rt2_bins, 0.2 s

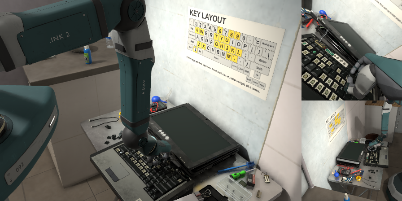R 385 342 38, -4 6 -100, 78 63 1, 5, tips 18 31 107, 18 60 109, 7 44 68. Base. Camera 387 -313 695, -4 86 -51, 100 5 0

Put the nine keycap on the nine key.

0 129 127 124 126 126 130 248 128 128 128 128 128 128 128 128 128 128 128 128
